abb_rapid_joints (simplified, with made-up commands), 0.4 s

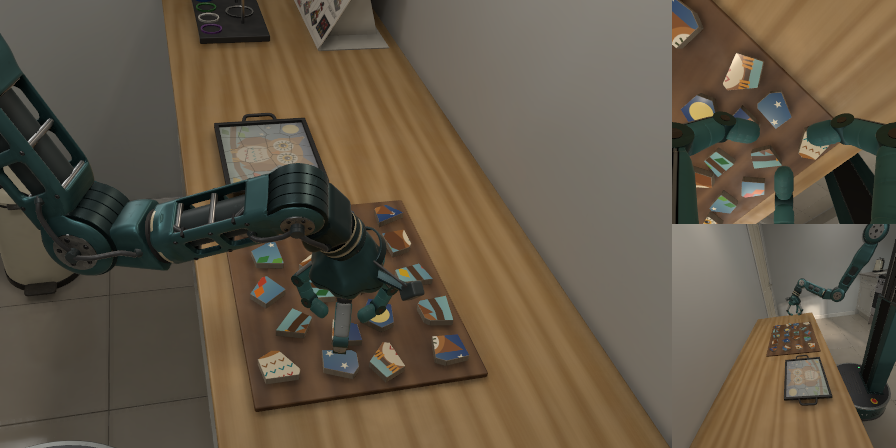R joints 14 21 96 22 -83 149, 532 -72 106, 1 0 -100, -93 -36 0, 47, tips 0 -33 138, 27 16 136, -27 15 136. Torso joints 780. Base. Camera 414 -717 809, 12 77 -63, 99 -9 7
MoveAbsJ [13.8,20.6,96.3,21.6,-82.9,149.0], v10, fine, tool0;
g_MoveTo 46.7;
Set_thumb [0.0,-32.9,138.5];
Set_index [26.9,15.5,135.8];
Set_middle [-26.8,15.5,135.8];
Set_torso [779.6];
Set_base [0.0,0.0,0.0];

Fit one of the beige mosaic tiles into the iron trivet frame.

MoveAbsJ [14.0,19.8,98.3,21.7,-83.8,149.2], v200, fine, tool0;
g_MoveTo 47.8;
Set_thumb [0.0,-32.1,136.9];
Set_index [28.1,16.0,136.7];
Set_middle [-28.0,16.0,136.8];
Set_base [67.5,0.1,0.1];
